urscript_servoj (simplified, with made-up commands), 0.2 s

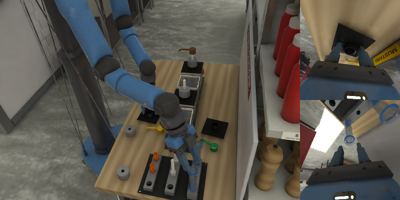R joints 33 24 75 1 -74 -3, 583 -534 202, 37 -21 -91, 50 86 0, 42. L joints -52 4 72 12 -59 -36, 316 -147 31, 4 -35 -94, 99 13 0, 53. Torso joints 826. Base. Camera 656 -1042 920, -26 71 -65, 96 26 -10
right: servoj([0.5707, 0.4189, 1.3022, 0.0172, -1.2832, -0.0464])
right: rq_move(142)
left: servoj([-0.9006, 0.0744, 1.2590, 0.2119, -1.0331, -0.6212])
left: rq_move(110)
set_torso([0.826])
set_base([0.000, 0.000, 0.0000])

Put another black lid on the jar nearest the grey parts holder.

left: servoj([-0.8996, 0.0774, 1.2536, 0.2112, -1.0331, -0.6222])
